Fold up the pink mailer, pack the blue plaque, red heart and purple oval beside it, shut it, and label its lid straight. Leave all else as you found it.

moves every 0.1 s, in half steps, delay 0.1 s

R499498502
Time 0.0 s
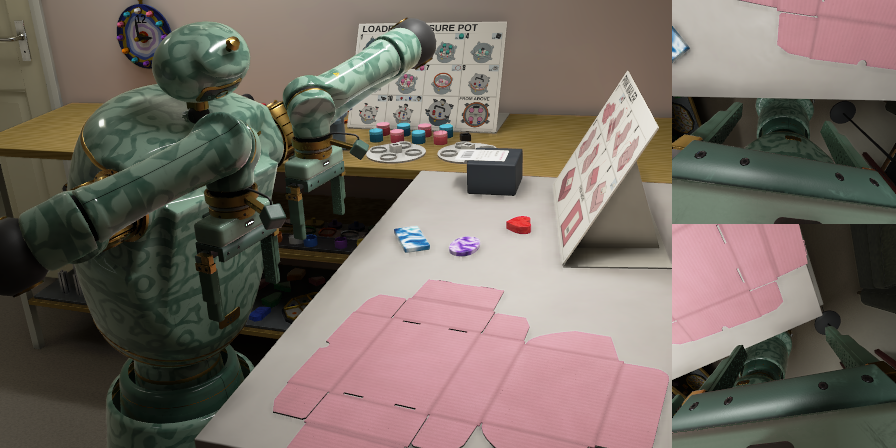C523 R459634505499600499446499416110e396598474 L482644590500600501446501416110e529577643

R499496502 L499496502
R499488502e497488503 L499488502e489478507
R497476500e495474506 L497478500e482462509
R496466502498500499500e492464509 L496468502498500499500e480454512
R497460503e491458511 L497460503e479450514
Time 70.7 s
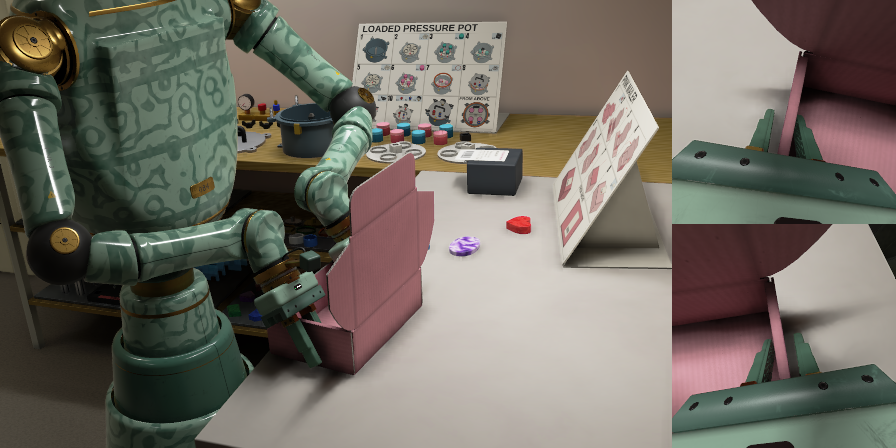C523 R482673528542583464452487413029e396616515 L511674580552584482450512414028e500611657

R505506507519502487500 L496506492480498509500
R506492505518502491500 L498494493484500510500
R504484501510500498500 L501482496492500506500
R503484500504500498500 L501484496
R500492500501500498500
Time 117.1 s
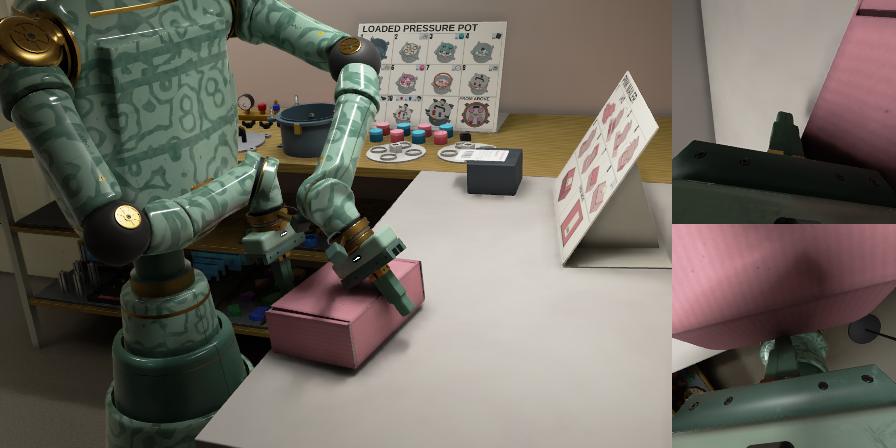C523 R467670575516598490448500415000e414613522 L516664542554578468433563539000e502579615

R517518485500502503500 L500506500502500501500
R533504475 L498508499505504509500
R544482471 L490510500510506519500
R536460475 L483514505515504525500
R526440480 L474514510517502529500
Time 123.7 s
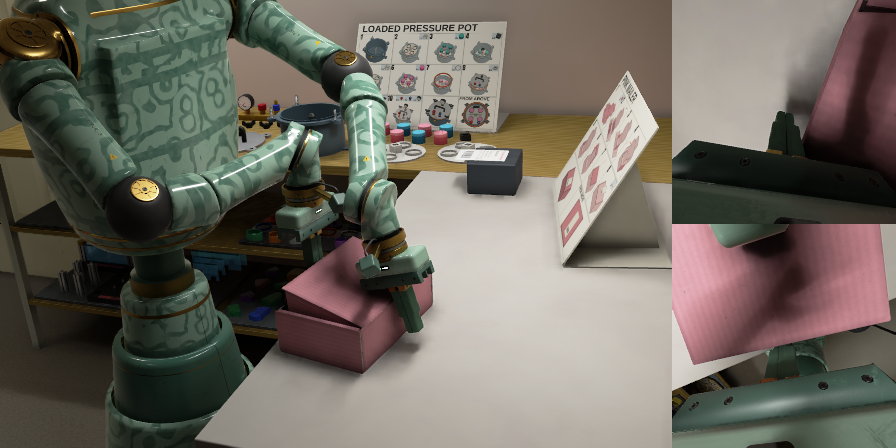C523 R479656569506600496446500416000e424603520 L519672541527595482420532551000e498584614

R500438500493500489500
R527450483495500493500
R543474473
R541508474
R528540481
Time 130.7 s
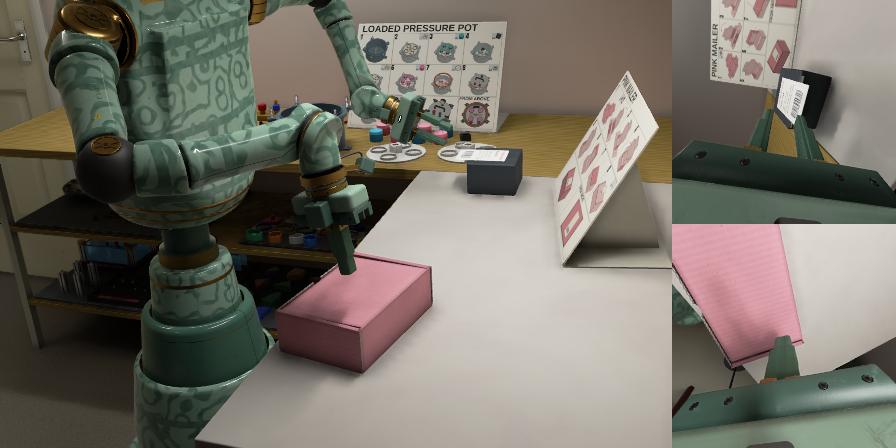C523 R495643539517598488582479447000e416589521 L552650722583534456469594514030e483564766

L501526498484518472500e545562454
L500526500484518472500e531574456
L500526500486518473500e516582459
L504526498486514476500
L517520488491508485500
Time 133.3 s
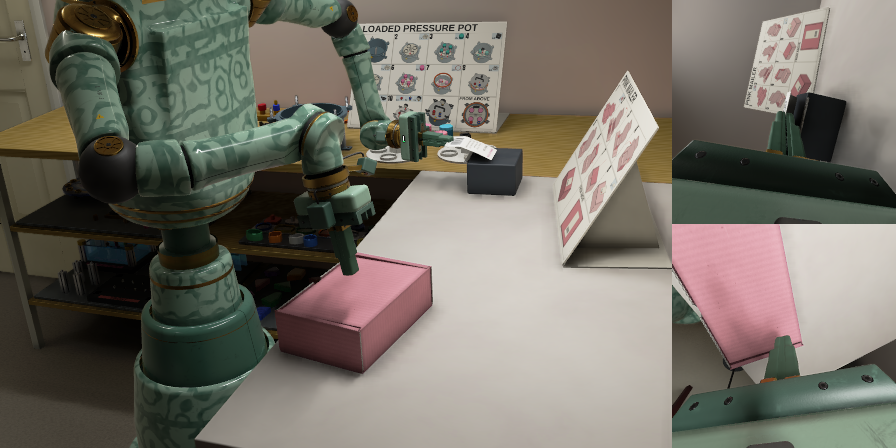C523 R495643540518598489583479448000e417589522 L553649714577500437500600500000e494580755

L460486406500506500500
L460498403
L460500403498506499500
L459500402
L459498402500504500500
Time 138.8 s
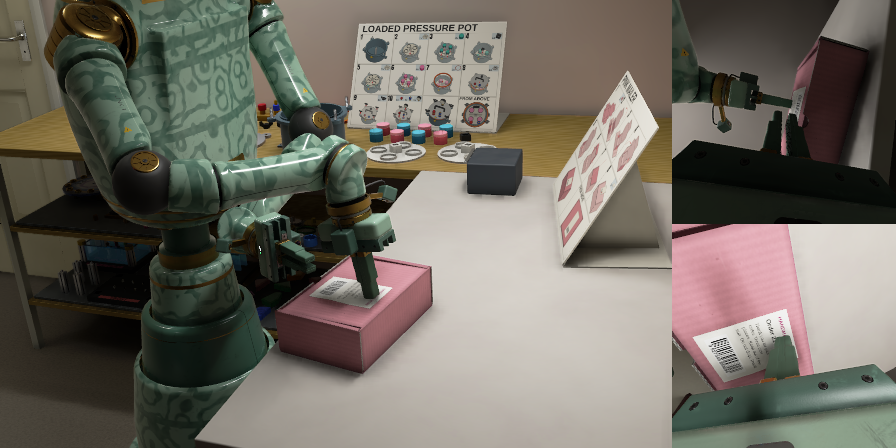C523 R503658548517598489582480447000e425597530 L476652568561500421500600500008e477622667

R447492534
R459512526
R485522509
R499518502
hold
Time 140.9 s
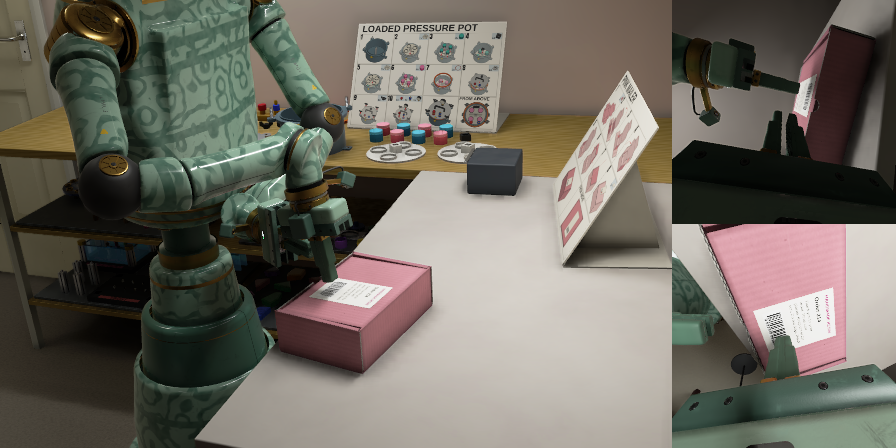C523 R486652556517598489582479447000e414595524 L478647577561501421500600501008e484621676

R464430445500500500540 L534450582498500499540e551478577
R471446456500500500540 L528460561498500499540
R481466472500500500540 L518474541498500499540
R491484485500500500540 L509488520498500499531
L502496507
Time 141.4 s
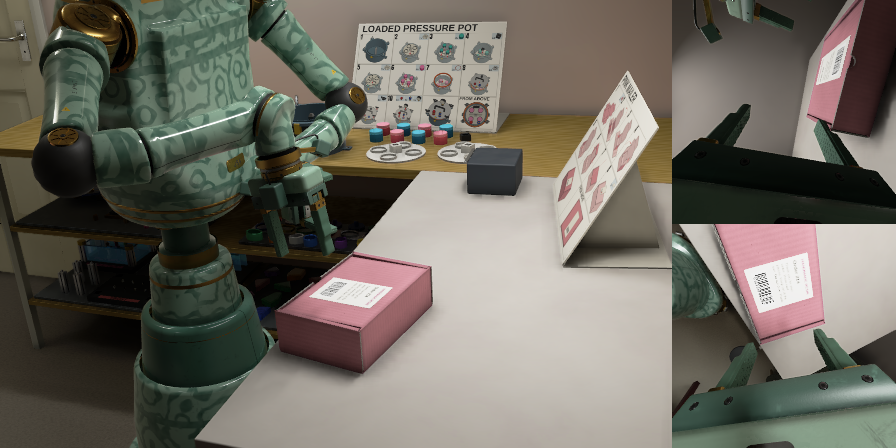C523 R478636544518598489582479447080e403584516 L486636596560501420500600500090e496616694

hold
hold
hold
hold
hold
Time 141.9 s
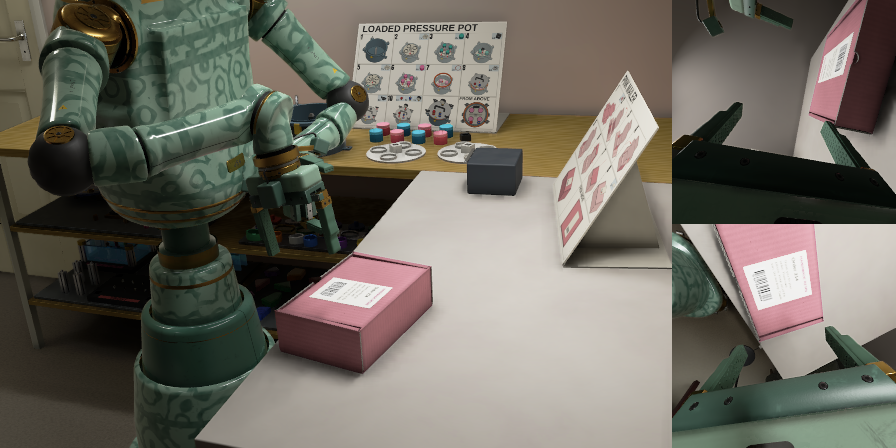C523 R478635543518598489582479447110e403583516 L486636596560500420500600500110e496616694

hold
hold
R499498502
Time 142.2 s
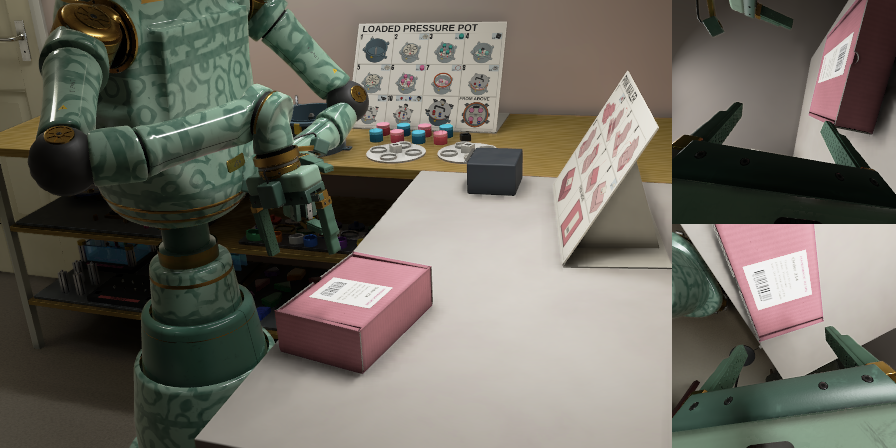C523 R478635543518598489582479447110e403583516 L486636596560500420500600500110e496616694

done
